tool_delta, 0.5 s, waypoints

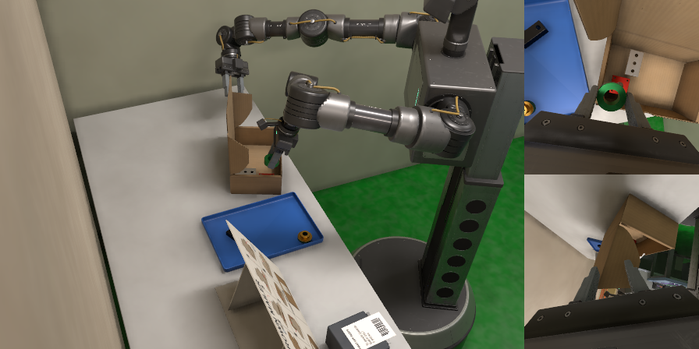R -83 1176 1692, 9 56 -82, 80 45 40, 46. L 45 1240 1427, -33 94 0, 2 0 100, 47. Base. Camera 1370, 1 68 74, 100 -1 0

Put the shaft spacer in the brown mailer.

R500500500 L499663501500496500490 B500500500
